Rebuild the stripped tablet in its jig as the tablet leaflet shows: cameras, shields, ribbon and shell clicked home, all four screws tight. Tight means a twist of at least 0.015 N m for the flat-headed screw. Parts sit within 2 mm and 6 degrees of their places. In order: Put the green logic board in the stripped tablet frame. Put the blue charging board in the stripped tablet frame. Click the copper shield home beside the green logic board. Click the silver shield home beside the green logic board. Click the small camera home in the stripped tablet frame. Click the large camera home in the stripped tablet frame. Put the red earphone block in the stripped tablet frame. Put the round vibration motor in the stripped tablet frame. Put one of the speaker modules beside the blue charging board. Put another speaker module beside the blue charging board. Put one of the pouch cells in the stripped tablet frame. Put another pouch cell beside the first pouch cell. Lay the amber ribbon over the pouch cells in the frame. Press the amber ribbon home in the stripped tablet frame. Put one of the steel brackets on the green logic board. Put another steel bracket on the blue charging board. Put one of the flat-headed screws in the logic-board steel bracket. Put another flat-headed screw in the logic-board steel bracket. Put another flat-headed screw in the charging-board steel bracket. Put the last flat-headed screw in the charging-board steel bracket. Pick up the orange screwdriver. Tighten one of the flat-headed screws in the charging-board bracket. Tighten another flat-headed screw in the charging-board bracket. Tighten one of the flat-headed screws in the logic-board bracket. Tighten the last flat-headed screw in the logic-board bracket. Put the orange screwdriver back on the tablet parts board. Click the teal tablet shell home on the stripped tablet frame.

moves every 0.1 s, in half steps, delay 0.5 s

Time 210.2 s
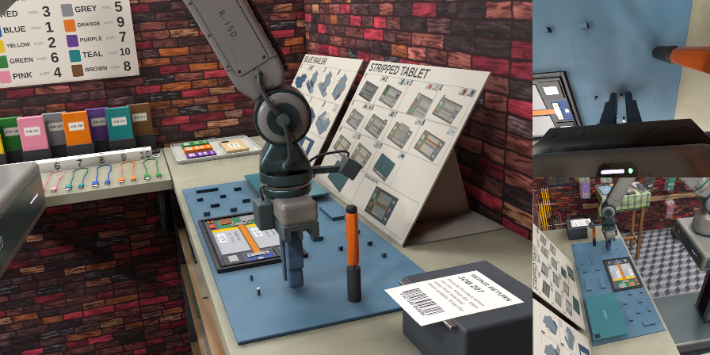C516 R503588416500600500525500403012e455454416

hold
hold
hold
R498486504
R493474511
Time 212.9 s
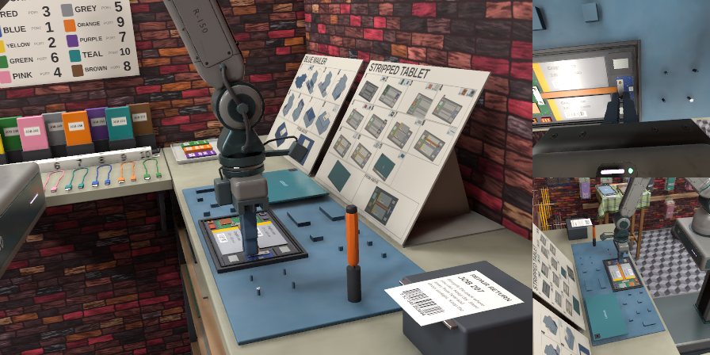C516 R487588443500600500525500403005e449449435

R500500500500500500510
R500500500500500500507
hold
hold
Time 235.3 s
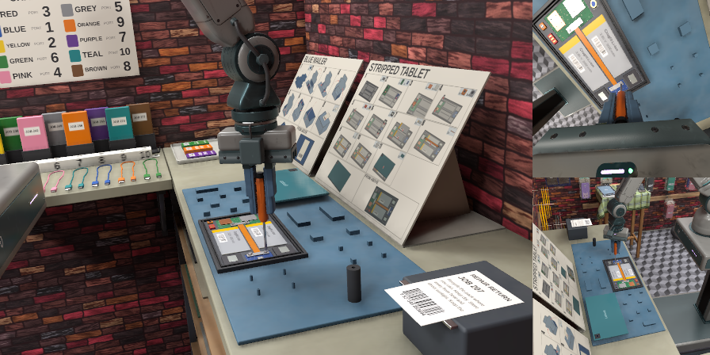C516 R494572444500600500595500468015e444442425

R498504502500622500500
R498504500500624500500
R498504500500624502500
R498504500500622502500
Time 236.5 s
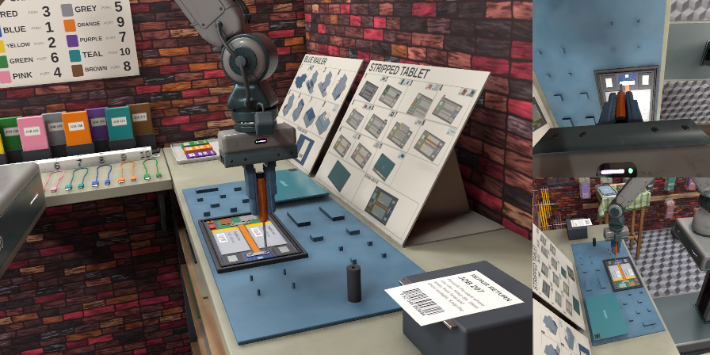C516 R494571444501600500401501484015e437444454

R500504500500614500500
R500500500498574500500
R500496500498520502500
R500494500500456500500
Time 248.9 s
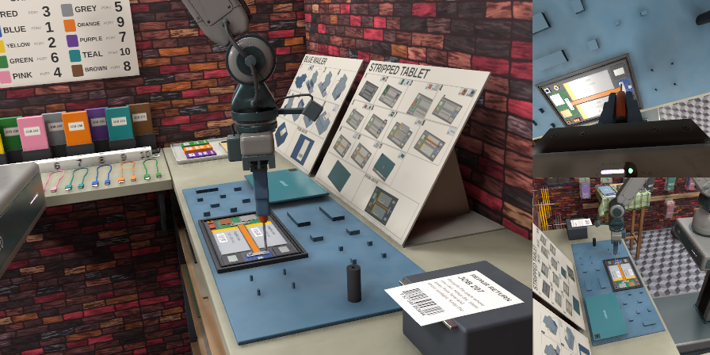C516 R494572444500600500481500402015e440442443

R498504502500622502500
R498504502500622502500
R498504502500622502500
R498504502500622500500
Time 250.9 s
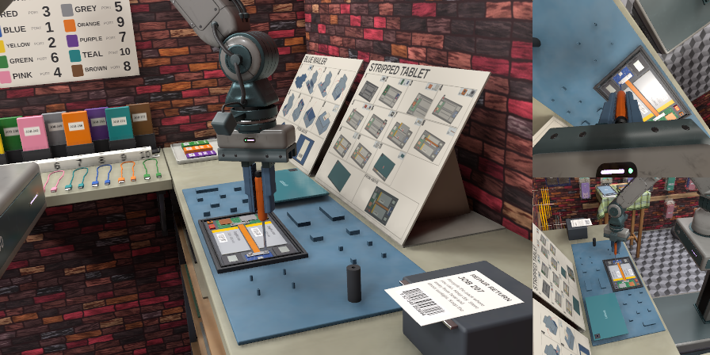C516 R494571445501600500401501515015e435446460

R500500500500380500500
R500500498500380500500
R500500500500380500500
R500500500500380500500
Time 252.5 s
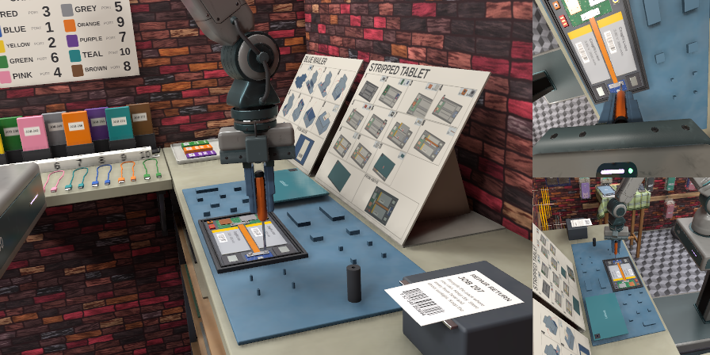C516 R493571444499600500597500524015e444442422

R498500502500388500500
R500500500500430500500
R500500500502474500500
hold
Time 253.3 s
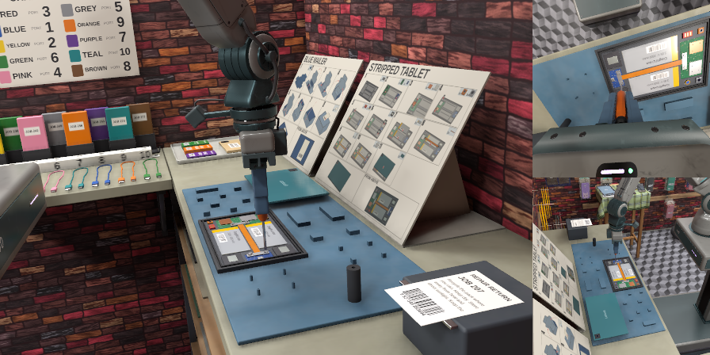C516 R493571445500600500491500600015e447446406

R500512498500510500500
R498512500500520500500
R498512500500516500500
hold
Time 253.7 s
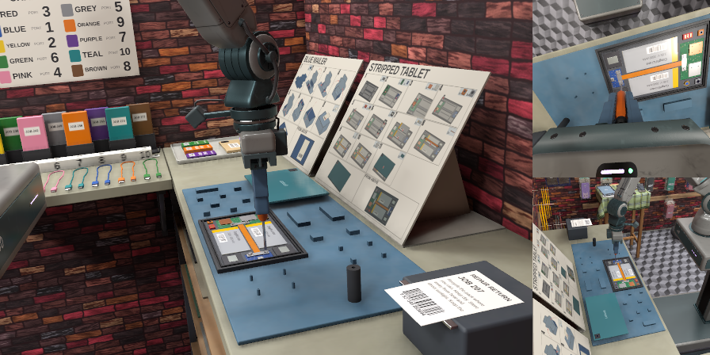C516 R493571445500600500490500600015e448447406

hold
R500512498500530502500
R500512498500560502500
R498512500500582502500e498492540
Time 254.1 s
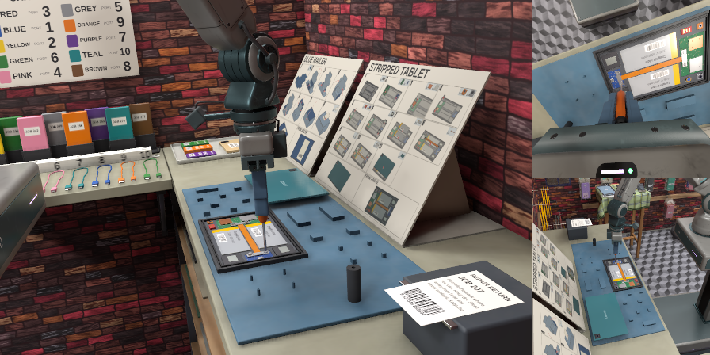C516 R493572445500600500499500600015e448446408

R498512500500594500500
R498512500498600500500
R498512500500596502500
R498512498500574502500
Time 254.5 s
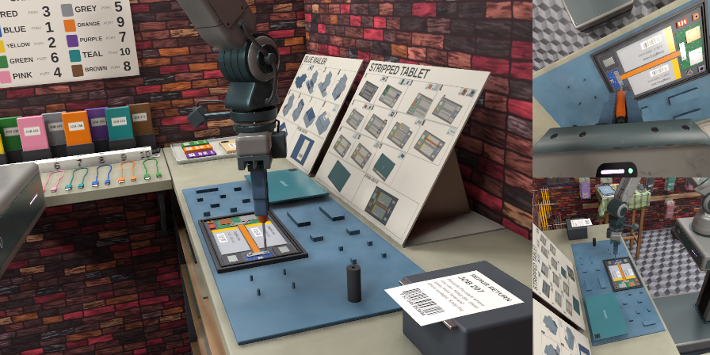C516 R493572444500600500513500599015e448446408

R502500500500490500500
hold
hold
R498500500500500500500
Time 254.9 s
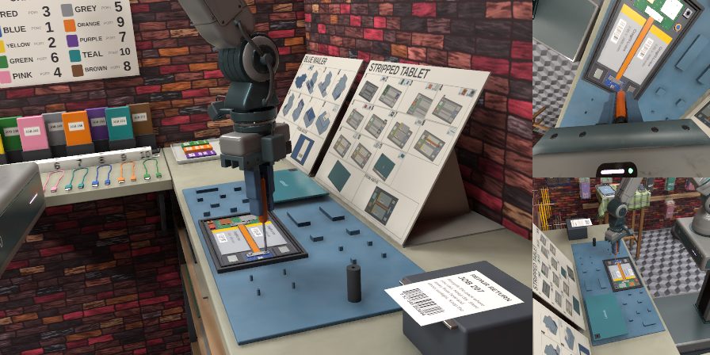C516 R493572445500600500577500564015e445443418

hold
R500502500500502500500
R498506498500512500500
R496512498500528502500
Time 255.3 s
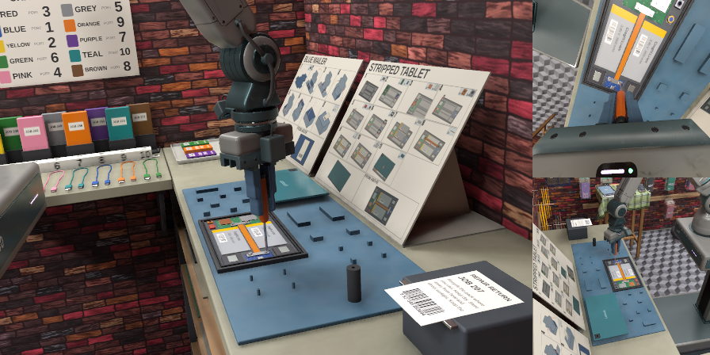C516 R494572445500600500574500567015e445443417

R496514498498552502500
R496514498498568502500
R498514498500550502500
R498514498500522502500
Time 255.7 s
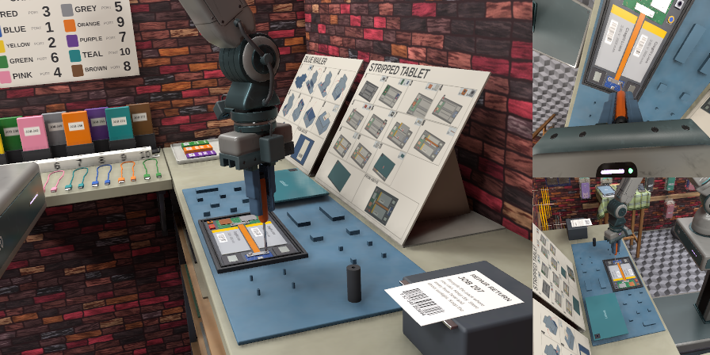C516 R493572445500600500576499565015e445443418

hold
hold
R498510500500490502500
R498504500500480502500
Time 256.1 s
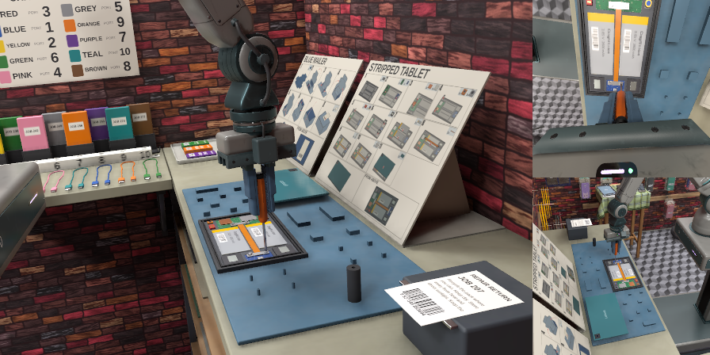C516 R493572445501600500594499535015e445442421

R498498498500482502500
R498494498500486502500
R498490500500470500500
R496490500500446500500
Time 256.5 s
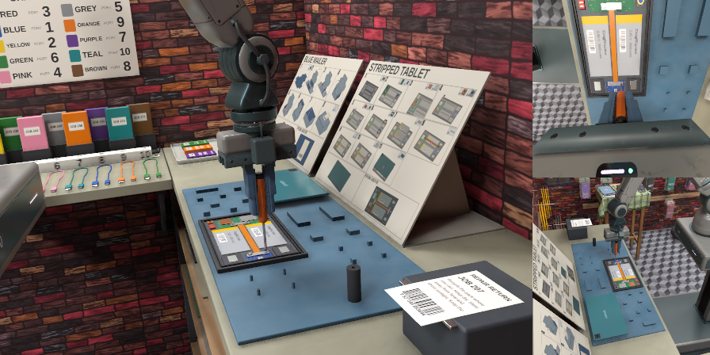C516 R493572445500600500594500533015e444442422

R488492497500422500500
R484496495500406500500
R480498494500400500500
R480500496500400500500
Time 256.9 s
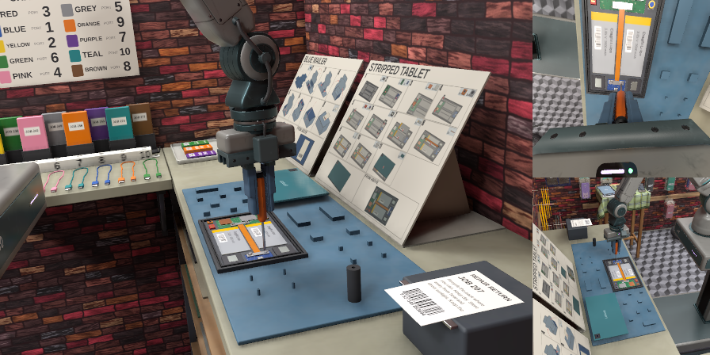C516 R493571444499600500588501548015e444442420

R482502496502410500500
R484504497502422500500
R492506497500444500500
R498506500500464500500
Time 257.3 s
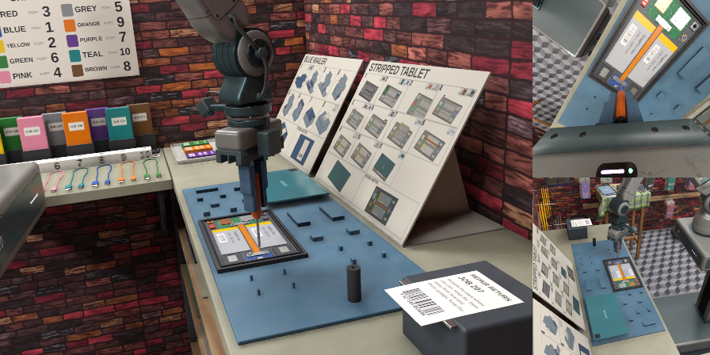C516 R490570444500600500549501587015e444442415

R500504500500484500500
hold
R500500500500500500500
hold
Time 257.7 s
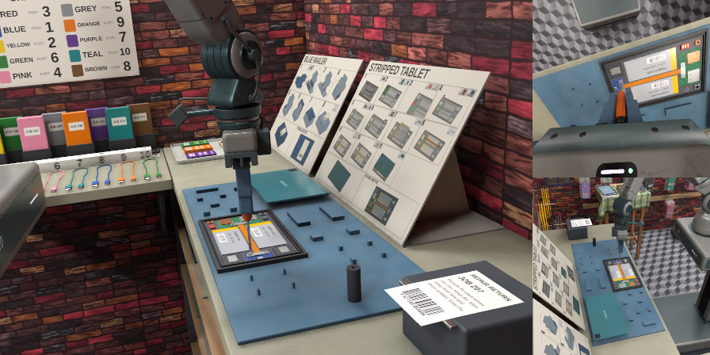C516 R487570443500600500486500599015e444443406

hold
R500504500
R500508500
hold
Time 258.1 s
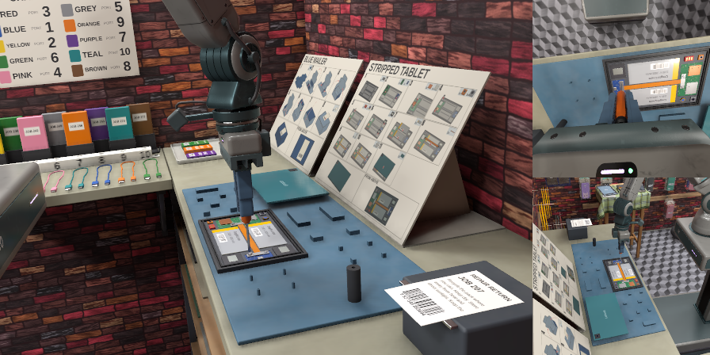C516 R487571443500600500478500598015e445444405

hold
hold
R500504498500548500500
R500506498500598500500
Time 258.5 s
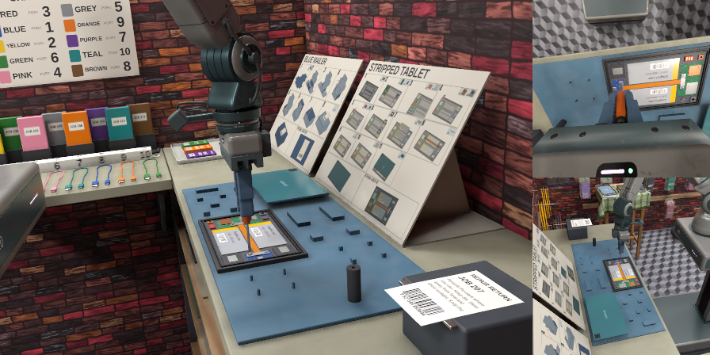C516 R487571443500600500478500598015e445444405

R500506500498620500500
R498506500498622500500
R498504498498622500500e491488555
R498504498500622502500
R498504500500622502500
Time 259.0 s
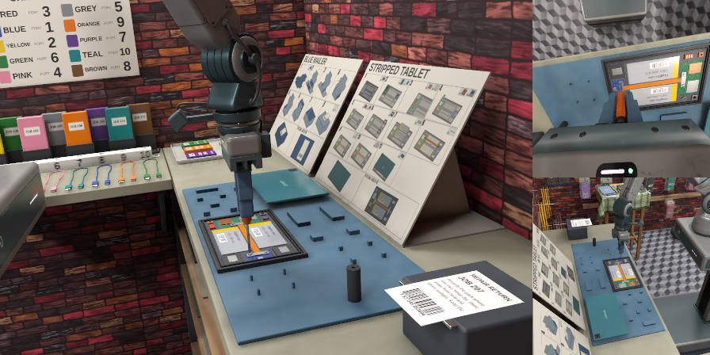C516 R487571443500600501501499600015e444443409

R500502500500622502500
R498502500498622502500
R498502500500622502500
R498502500500622500500
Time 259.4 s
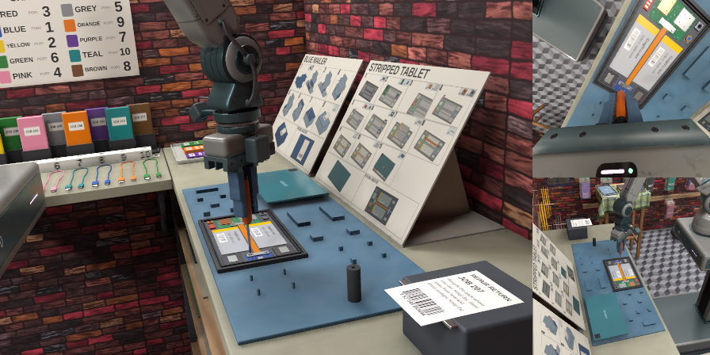C516 R487571443500600500577500563015e442440419

R498502500500622502500
R498502500500620502500
R498502502500620502500e489504551
R498502502500620502500
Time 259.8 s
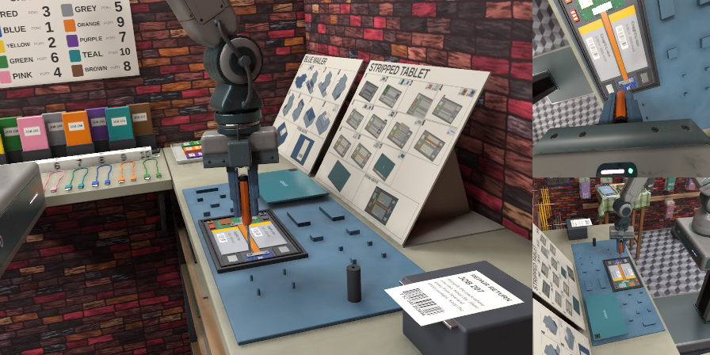C516 R487572443499600500600501491015e441439425

R498502502500622502500
R498502502500622502500
R498502500500620500500
R498502502500620502500
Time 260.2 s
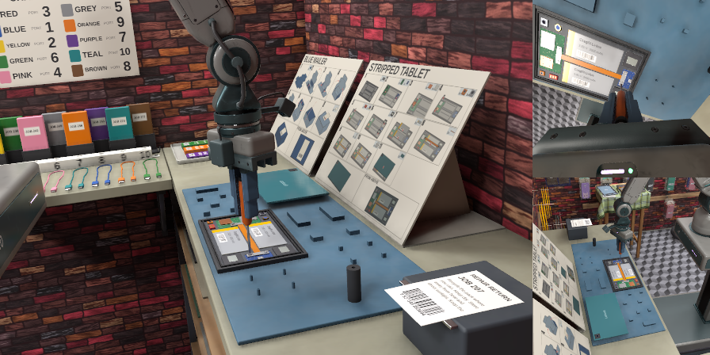C516 R487572443500600501546501411015e438439437

R498502502500620502500
R498502502500620500500
R498502502500620500500
R498502500502620500500
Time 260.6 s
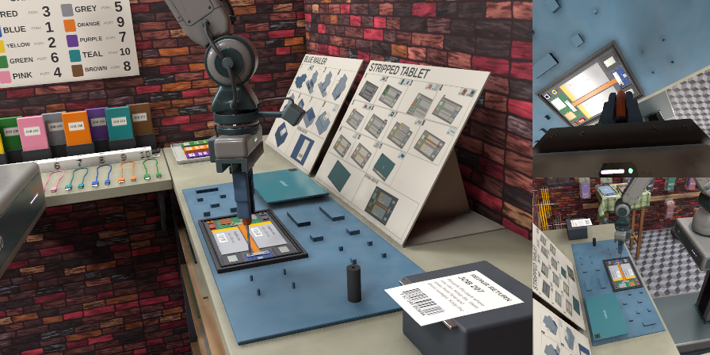C516 R487571443500600500460500408015e436440446

R500502500502622500500
R500502502500622500500
R500502502500620502500
R500502502500620502500
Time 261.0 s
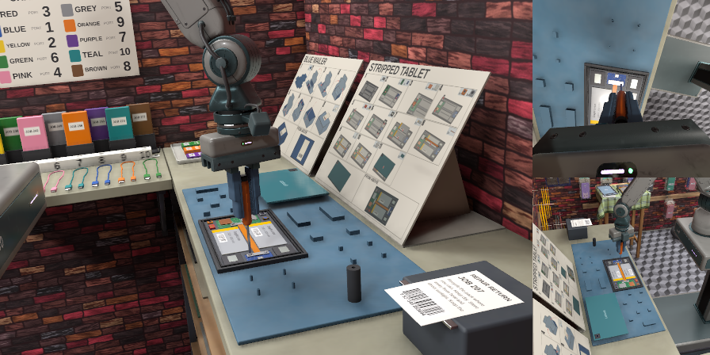C516 R487571443501600499404501472015e433443456

R500502500500612500500
R500498502500572500500
R500494500500518500500
R500494500500454500500e499488488
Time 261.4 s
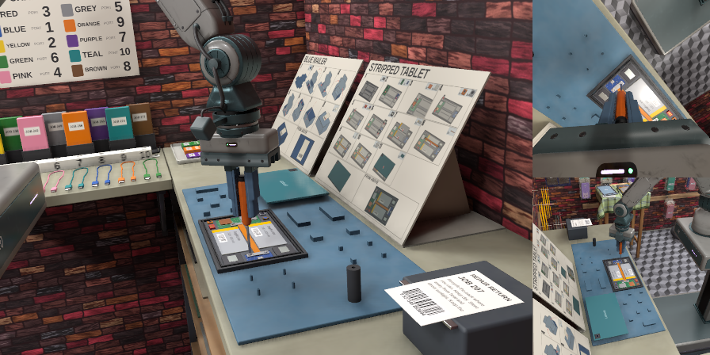C516 R487571443501600500412501548015e432446463

R498496498500406500500
R498500500500384500500
R500500500502380500500
R500498500502380500500
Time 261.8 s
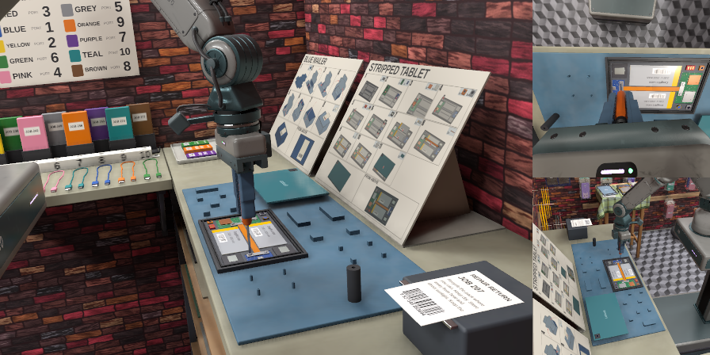C516 R487571443501600499468501595015e430450471

R502498500500380500500
R500498500500380500500
R500500500500380500500
R500500498500380500500
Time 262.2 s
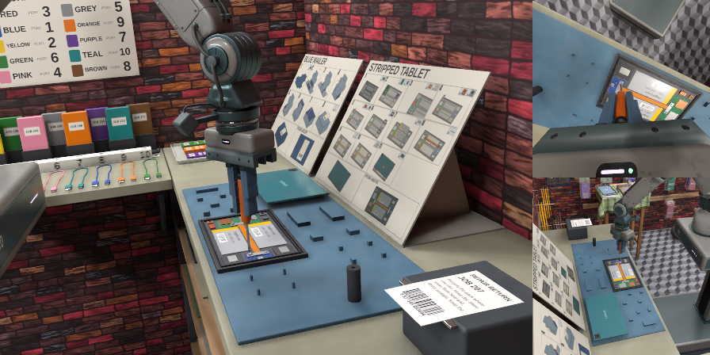C516 R487571443501600499416501555015e431445463

R500500500500380500500
R500498500502380500500
R500500500502380500500
R500500500500380500500
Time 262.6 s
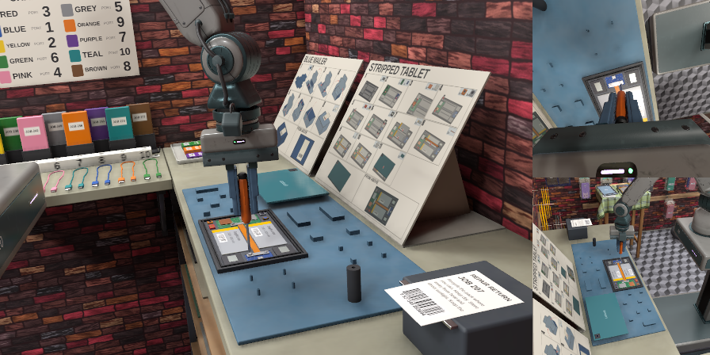C516 R487570443500600500404500470015e434441453

R500500500500380500500e507496466
R500498500500380500500
R500500500500378500500
R500500500500378500500
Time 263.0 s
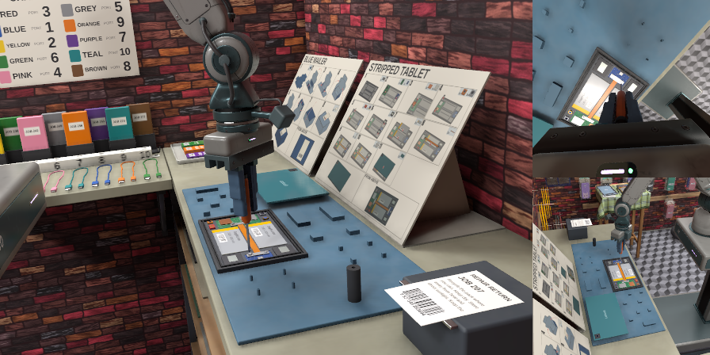C516 R487571443500600501462501407015e436439443

R498500500500380500500
R498500500500380500500
R500500500500380500500
R500500500500380500500
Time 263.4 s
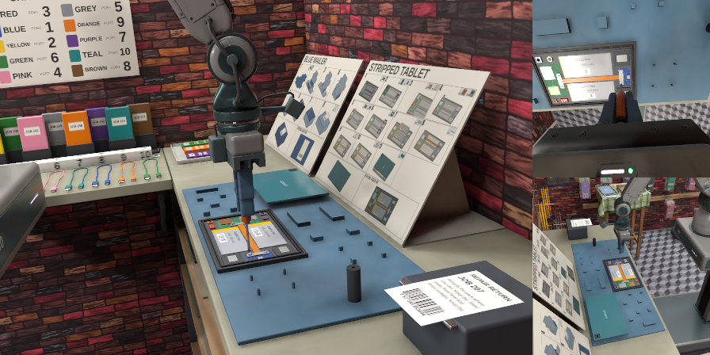C516 R487571443499600500538501407015e438438437

R500500500502380500500
R500500498502380500500
R500500498500380498500
R500500500500380498500
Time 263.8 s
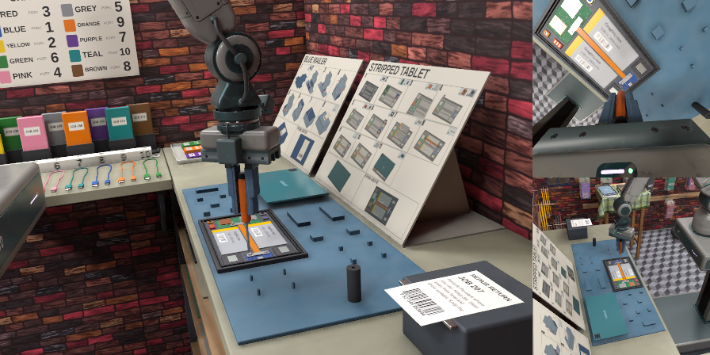C516 R487571443499600500596501471015e440438428

R498500502500380500500
R500498500500380500500
R502498498502388500500
R500498498502430500500
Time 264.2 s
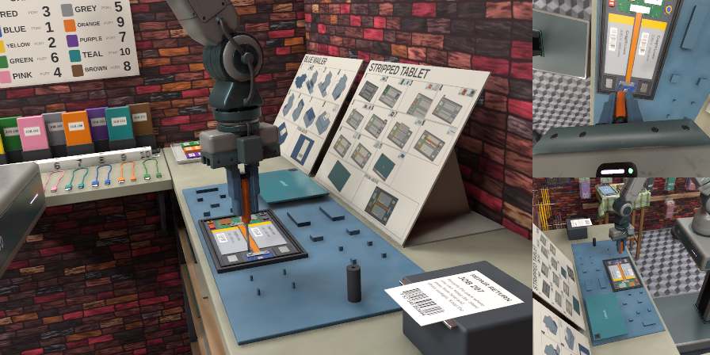C516 R487571443499600500576501564015e442440417

R500500500500474500500
R500500502500496500500
hold
R500500498
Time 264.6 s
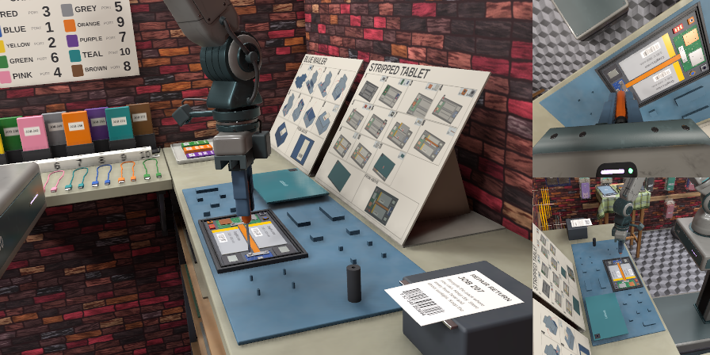C516 R487571443500600500499500600015e444443407

hold
hold
R500504500
R498510500498508500500
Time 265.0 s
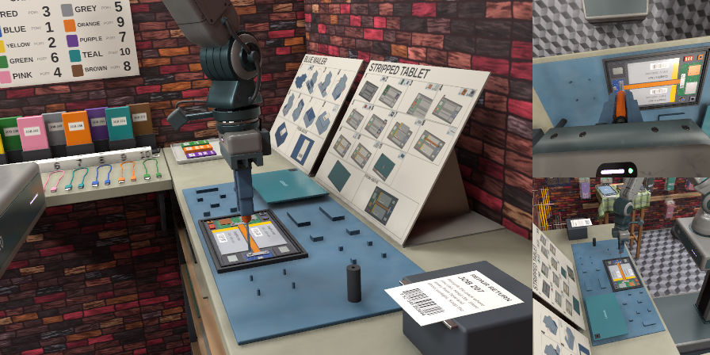C516 R487570443500600500478500598015e444443405

R498508500498548500500e499494532
R500504500500594500500e494488546
R500504500500616502500
R500504500500622502500
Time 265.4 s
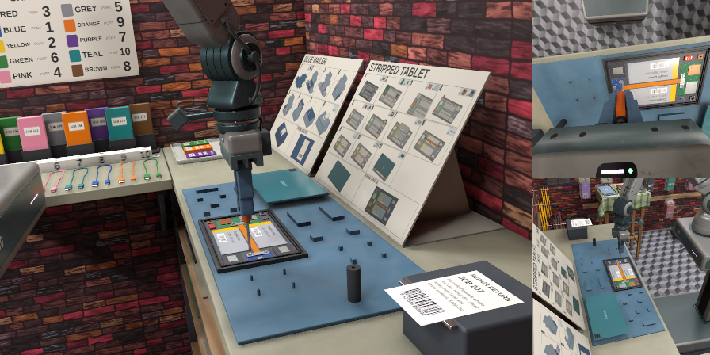C516 R487571443500600501478499598015e445443405

R498502500500622500500
R498502500498622500500
R498502500498620502500
R500502500500620502500
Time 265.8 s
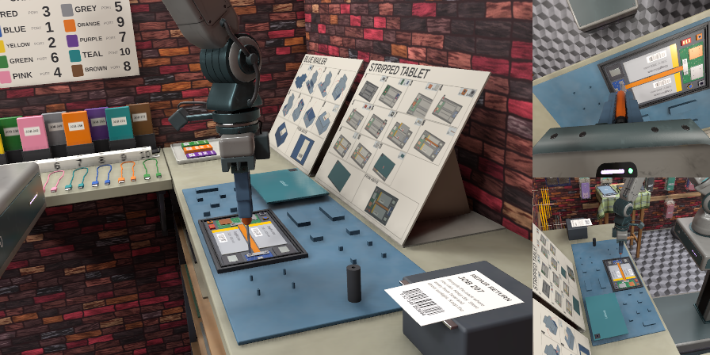C516 R487571443500600500512500599015e444442410

R498502500500620502500
R498502500500622502500
R498502500498622502500
R498502500498620502500
